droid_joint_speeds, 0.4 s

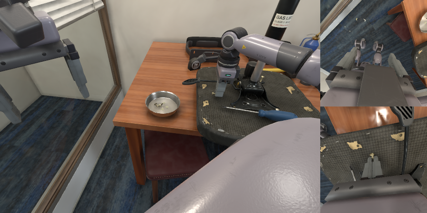R joints 55 78 -53 83 -98 92 -43, 408 -544 101, -1 -1 -100, 71 -70 0, 4. L joints 118 3 -90 76 -63 97 -105, 403 -26 319, 0 0 -100, 0 -100 0, 94. Torso joints 311. Camera 126 -49 492, 60 -44 -67, -59 -81 0

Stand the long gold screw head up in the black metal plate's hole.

[-0.10, 0.09, -0.03, 0.17, 0.04, -0.10, -0.46, 1.00, 0.00, 0.00, 0.00, 0.00, 0.00, 0.00, 0.00, 0.00, 0.000]
